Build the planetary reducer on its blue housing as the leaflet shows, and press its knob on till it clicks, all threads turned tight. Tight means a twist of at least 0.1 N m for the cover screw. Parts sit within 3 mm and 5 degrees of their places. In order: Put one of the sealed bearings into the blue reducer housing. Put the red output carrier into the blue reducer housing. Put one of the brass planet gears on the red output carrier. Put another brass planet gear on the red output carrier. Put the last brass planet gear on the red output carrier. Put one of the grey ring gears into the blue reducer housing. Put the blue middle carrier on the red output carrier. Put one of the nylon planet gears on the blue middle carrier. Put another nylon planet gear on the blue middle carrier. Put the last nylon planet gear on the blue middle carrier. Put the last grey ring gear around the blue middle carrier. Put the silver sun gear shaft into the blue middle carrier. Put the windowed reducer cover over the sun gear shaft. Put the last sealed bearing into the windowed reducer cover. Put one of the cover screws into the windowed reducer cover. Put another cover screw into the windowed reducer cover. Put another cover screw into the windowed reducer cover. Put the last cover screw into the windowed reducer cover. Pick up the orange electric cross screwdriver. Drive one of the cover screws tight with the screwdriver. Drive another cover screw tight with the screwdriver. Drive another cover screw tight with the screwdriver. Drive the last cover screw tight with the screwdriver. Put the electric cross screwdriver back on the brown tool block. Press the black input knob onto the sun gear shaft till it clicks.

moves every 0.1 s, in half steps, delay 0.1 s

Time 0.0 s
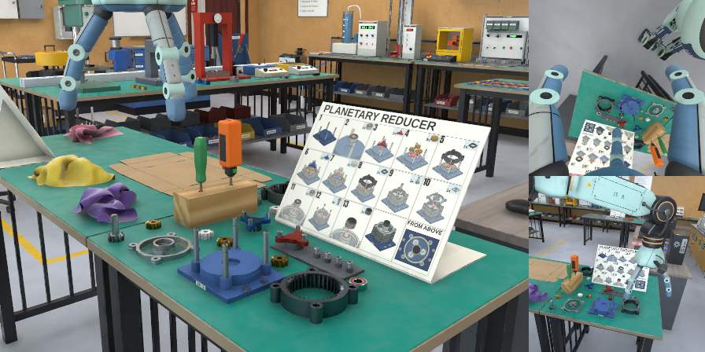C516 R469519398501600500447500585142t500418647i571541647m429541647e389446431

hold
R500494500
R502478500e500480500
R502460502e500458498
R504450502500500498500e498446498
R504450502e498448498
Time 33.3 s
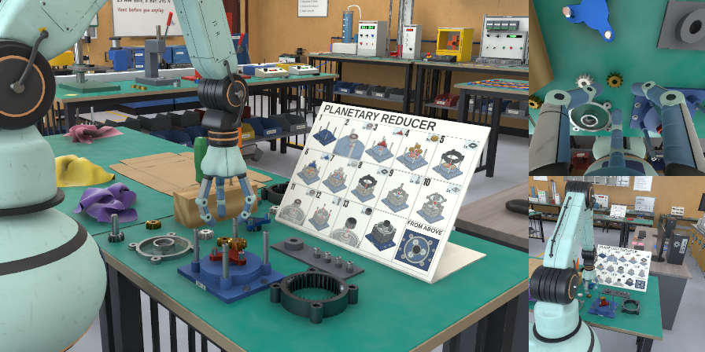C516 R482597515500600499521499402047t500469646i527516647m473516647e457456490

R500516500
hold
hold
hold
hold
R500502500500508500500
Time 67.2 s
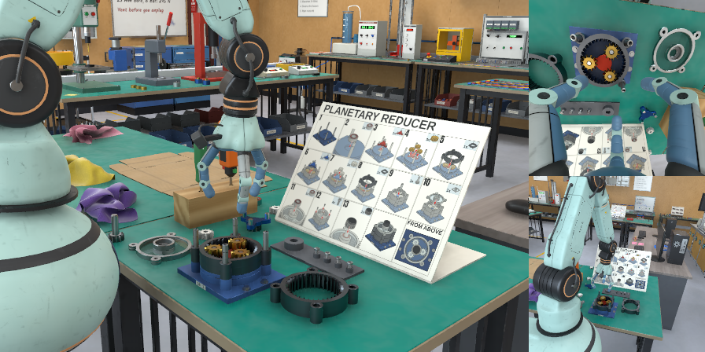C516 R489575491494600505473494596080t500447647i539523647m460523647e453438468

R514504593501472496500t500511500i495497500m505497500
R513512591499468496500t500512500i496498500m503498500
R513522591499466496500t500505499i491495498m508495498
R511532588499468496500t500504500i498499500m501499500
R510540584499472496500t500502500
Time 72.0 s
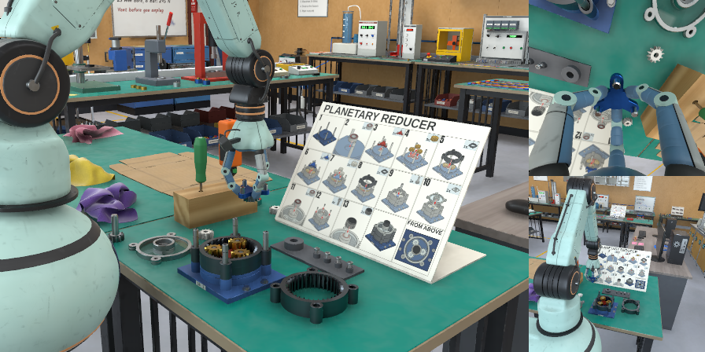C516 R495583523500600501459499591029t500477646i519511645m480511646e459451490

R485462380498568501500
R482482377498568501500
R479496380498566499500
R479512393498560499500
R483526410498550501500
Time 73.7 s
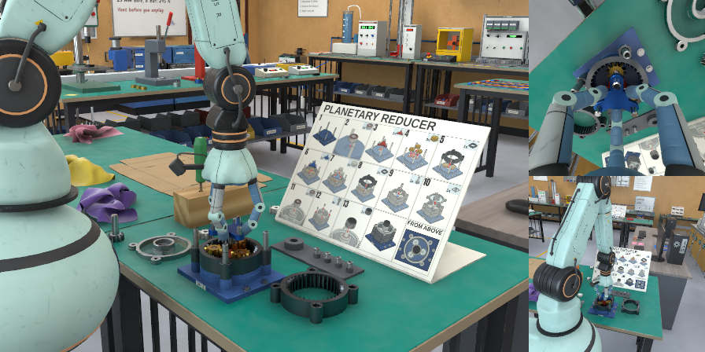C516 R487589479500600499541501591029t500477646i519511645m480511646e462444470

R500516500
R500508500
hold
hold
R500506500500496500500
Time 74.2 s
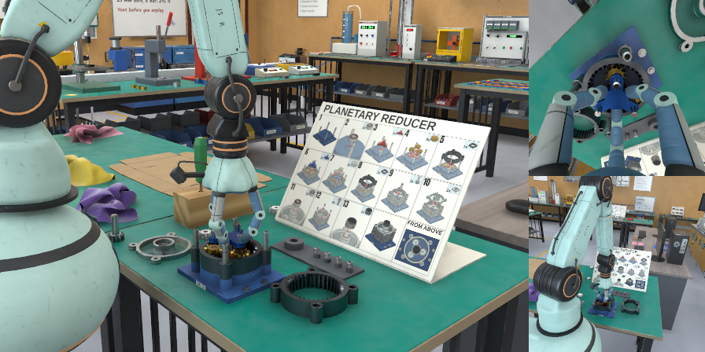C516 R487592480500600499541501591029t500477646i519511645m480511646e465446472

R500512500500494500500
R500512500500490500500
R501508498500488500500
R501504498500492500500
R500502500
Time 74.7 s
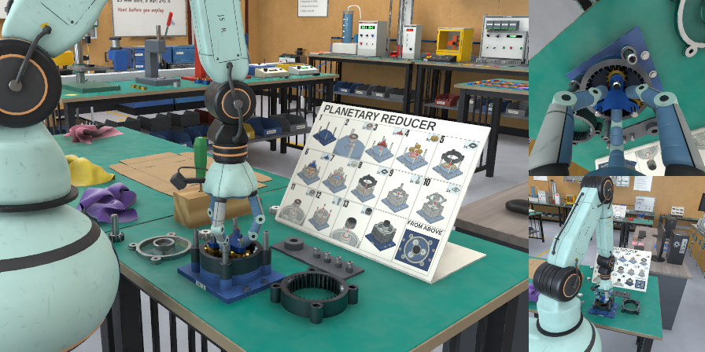C516 R487595479500600499535501594029t500477646i519511645m480511646e467448473

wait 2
R500500500
Rt500515494i481489490m520489490
Rt500505498i493496497m507496497
Rt500499500i501500500m499500500
Rt500497500i503502500m497501500
Rt500496500i503502500m497502500
hold
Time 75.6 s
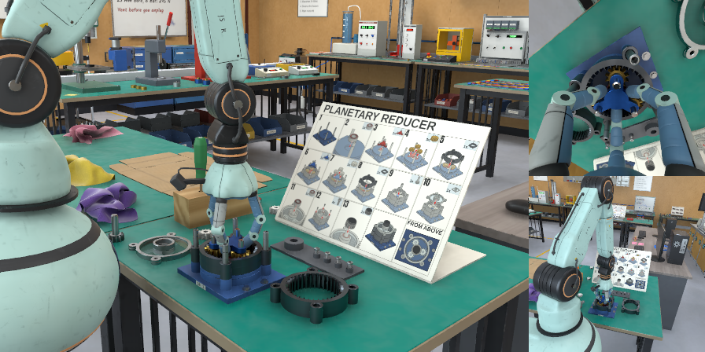C516 R487595479500600499534501594034t500475646i521512646m478512646e467448473

Rt500499500i502501500
Rt500499500i502501500m498501500
Ri503501500m498501500
Rt500498501i502501501
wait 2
R500490500m500501501
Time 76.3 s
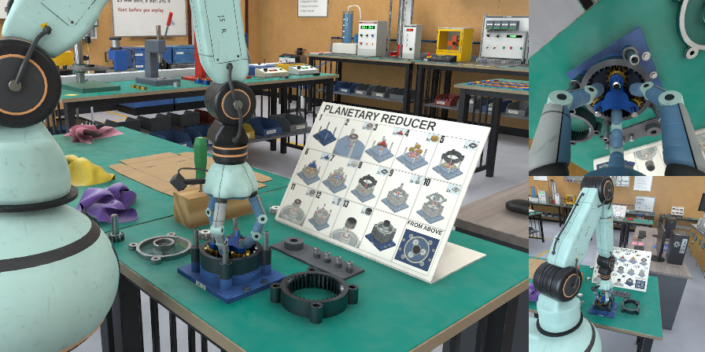C516 R487595479500600499534501594043t500470647i526515647m474514646e467448473

R500476500t500497500i503502500m497502501
R499458504500498500500
R497446512
R489448532500494500500
R480458557500488500500
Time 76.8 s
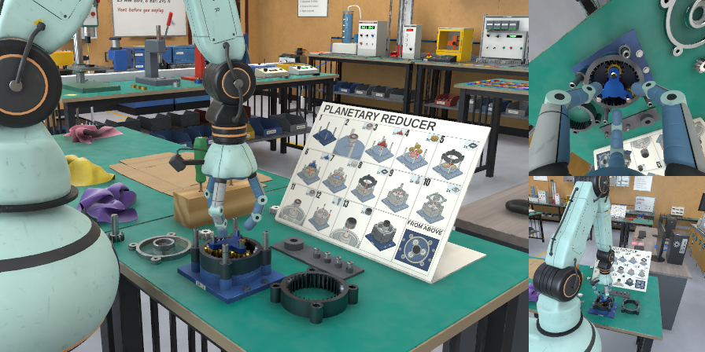C516 R487587481500600499533500594049t500467647i528516647m472516647e459442470

R471476585500482500500
R465492605499478502500
R461514612501476502500
R459534613502474501500
R463552606502476501500
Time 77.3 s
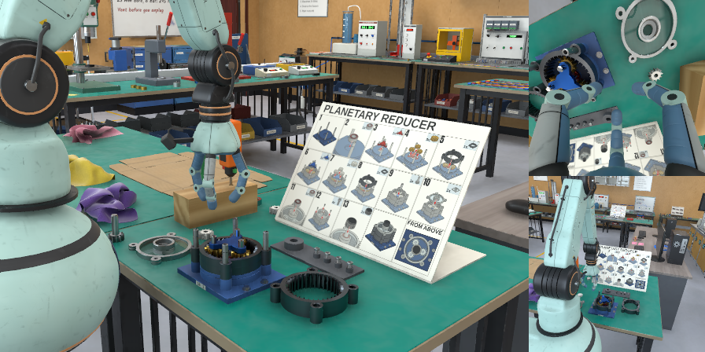C516 R479582504500600499516501599050t500467647i528517647m472516647e450441479

R469564591502480501500
R475568568504486501500
R484562543504490501500
R492548521
R498532508
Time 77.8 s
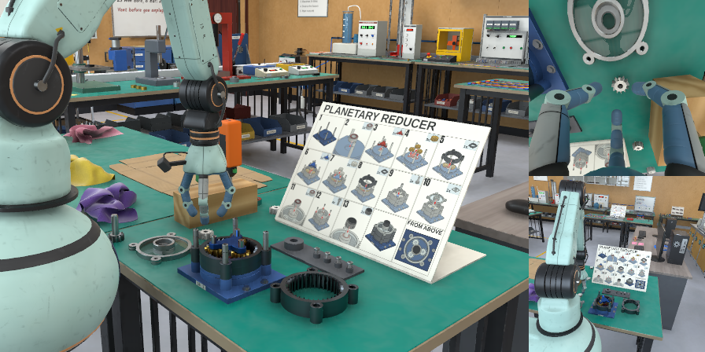C516 R472599526500600499499501600050t500467647i528517647m472516647e453454499

R499516502
hold
hold
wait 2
R498506499500502500500
R498514501500504500500
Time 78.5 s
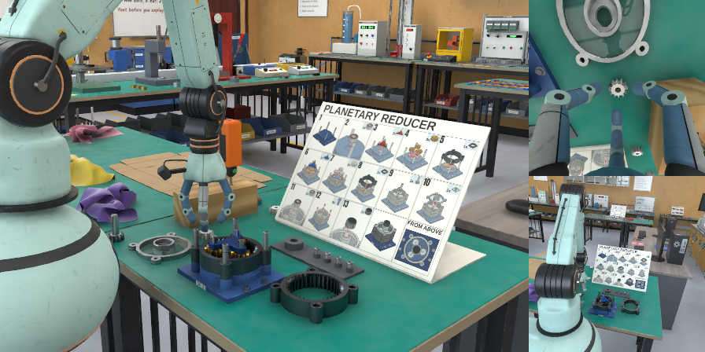C516 R471602526500600500499500600050t500467647i528517647m472516647e455457502

R498524501500504500500
R500530500500504500500
R500526500
R500518500
hold
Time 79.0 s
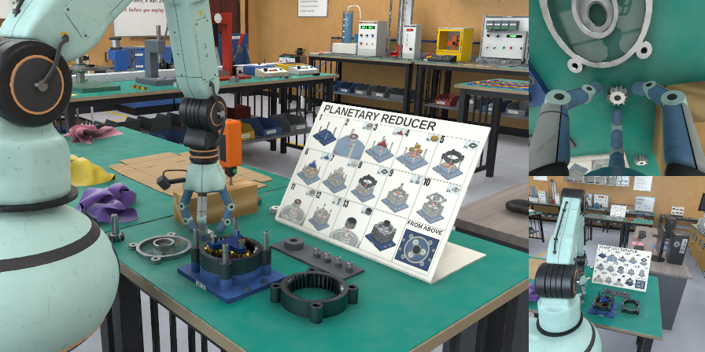C516 R471608526500600500503500600050t500467647i528517647m472516647e457462505

R500502500
hold
Rt500513500i489494500m511494500
hold
Rt500513500i489493500m511494500
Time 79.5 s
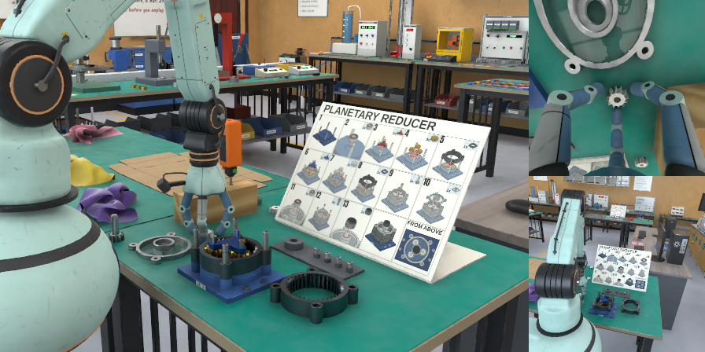C516 R471608527500600500503500600039t500474647i524514647m476514647e457463506

Rt500504498i495497498m506497498
Rt500511495i486492493m514492493
Rt500519490i477487486m523486486
Rt500521489i475485484m525485484
hold
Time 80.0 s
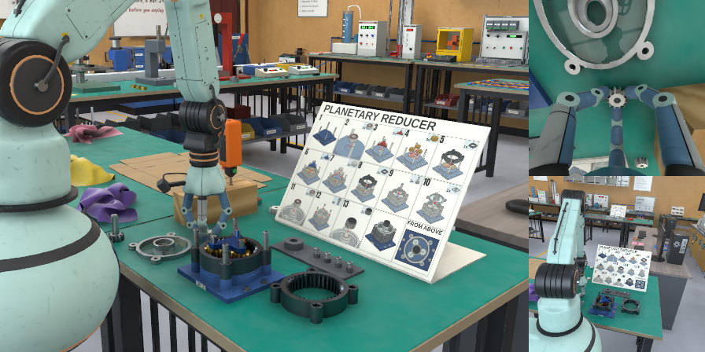C516 R471609526500600500503500600025t500480646i518511646m482511646e457463506

hold
R500490500
R500476500
R502456494
R506438485
R516424465500502500500
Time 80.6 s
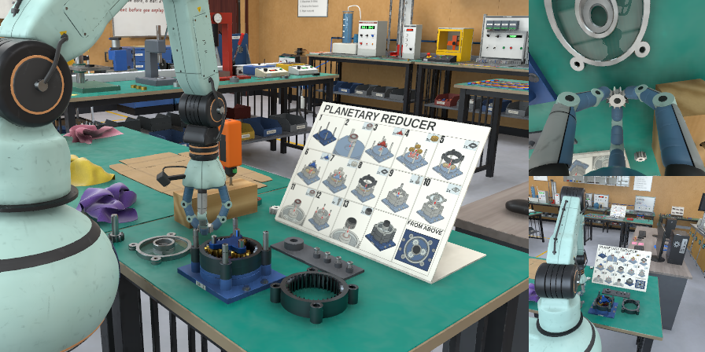C516 R471604526500600500503500600025t500480646i518511646m482511646e455459503

R527416445500506500500
R536422427500512500500
R545434413498516499500
R550448402498518501500
R548464399498520501500
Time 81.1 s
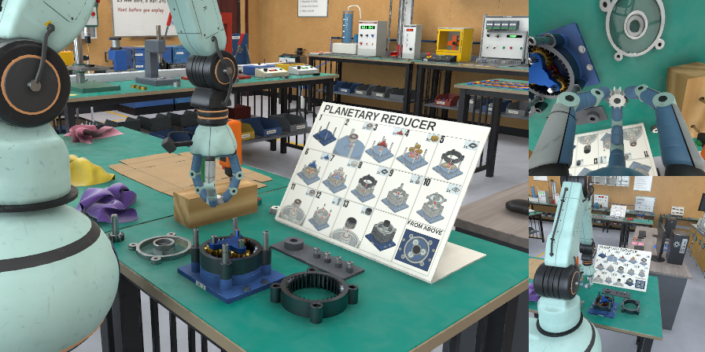C516 R479583510501600501511499599025t500480646i518511646m482511646e451443482

R544484408498518499500m524484485
R538502423498516499500
R527522447498510499500
R515536469498506499500
R508536486
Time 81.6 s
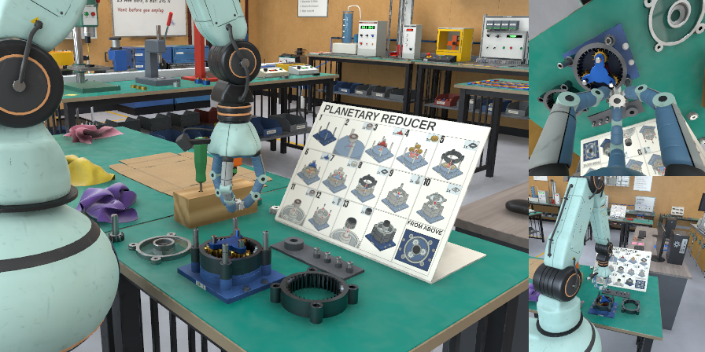C516 R489580488500600501525499597025t500480646i518511646m482511646e454440470

R503526497
R500514500
hold
hold
hold
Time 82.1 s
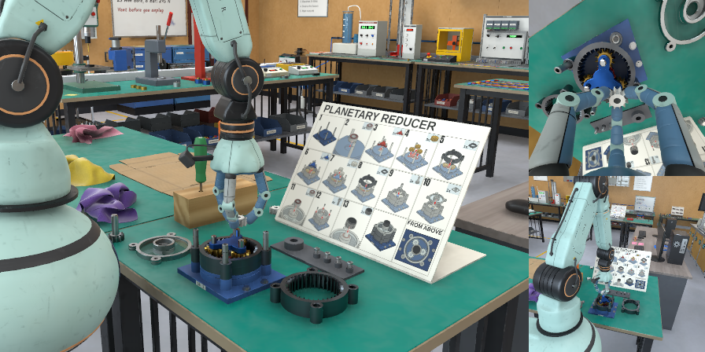C516 R490586486500600500526500597025t500480646i518511646m482511646e459443472

hold
R498504501500506500500
R498510501500512500500
R498516501500510500500
R499520502
R500522500500502500500
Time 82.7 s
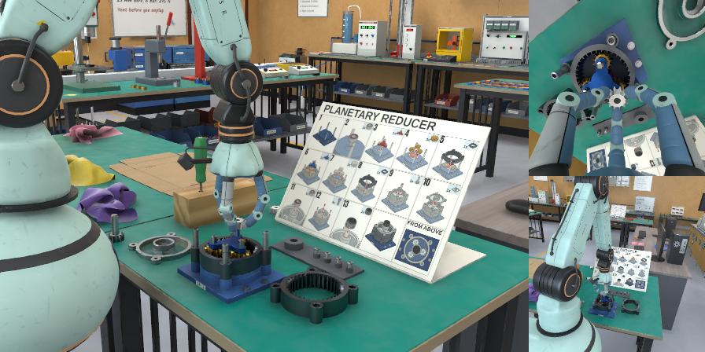C516 R490588486500600500532500595025t500480646i518511646m482511646e461444473

R500520500
R500510500
hold
Ri477484485m523483484
hold
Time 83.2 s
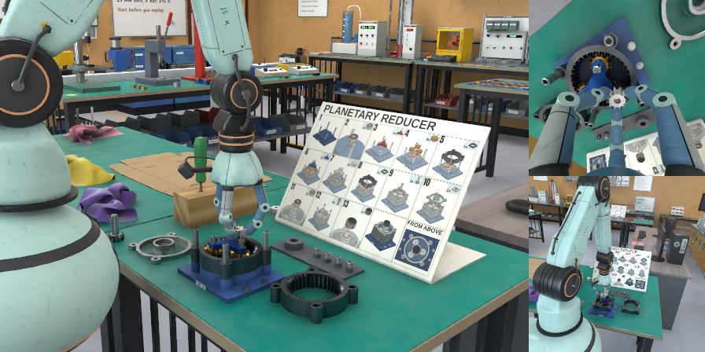C516 R490591486500600500533500595025t500480646i518511646m482510646e464447474

Rt500515493i482487489m518487489
Rt500505498i493496497m507496497
Rt500499500i501501500m499501500
Rt500497500i502502500m498502500
Rt500495500i504502500m496502500
Rt500496500
Ri502501500
Rt500498500
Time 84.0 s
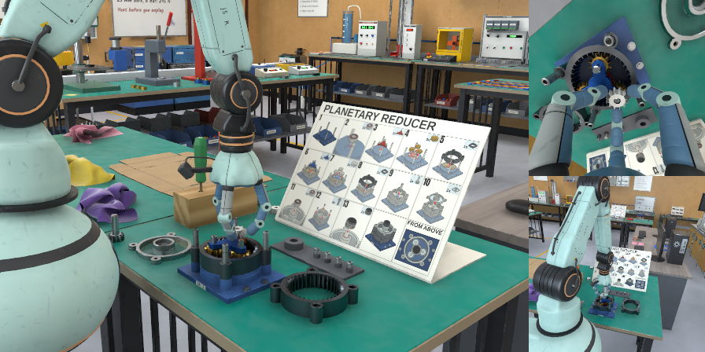C516 R490591486500600500533500595035t500476646i522514646m477513646e464447474

hold
Rt500498501
hold
Rt500498501
hold
R500500500
R500490500
R500476500t500492500i505503500m495503500
R500456500t500494500
R501440502500496500500i505502500
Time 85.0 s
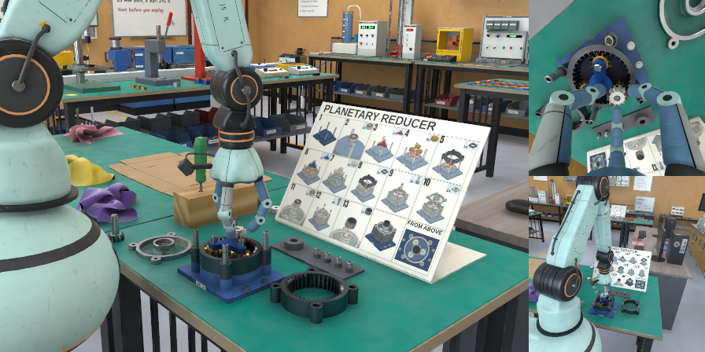C516 R490589486500600500533500595039t500472646i523514646m476514646e462445473

R501424513500484500500
R503412526500472500500
R507402543498460499500m499500500
R508398560498448499500
R512402578498442499500
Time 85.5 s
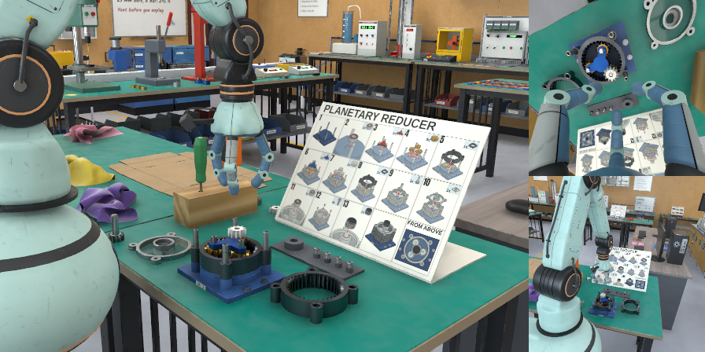C516 R490567492501600500514500599049t500468646i528516646m472516646e445435466

R517414592500442500500
R523428606499442502500
R524448616498444501500
R527470623498450499500
R528486626500454500500
